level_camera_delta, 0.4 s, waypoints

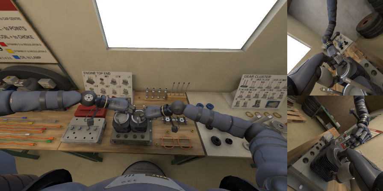R 18 565 285, -28 94 20, -96 -28 -5, 27, tips 15 27 125, 24 71 125, 6 67 125, -10 41 66, -21 40 59. L -84 485 284, 33 92 19, -94 32 8, 22, tips 15 -29 124, 24 -67 125, 6 -66 125, -10 -41 60, -22 -39 54. Base. Head 2 49. Camera 739, 0 76 65, 100 0 0

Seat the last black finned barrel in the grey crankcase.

R501499501500500500498t500500500i500496500m500500500r500500499l499500499 L497491500500500500502t500502501i500500500m500501500r500502505l500500504 B500500500
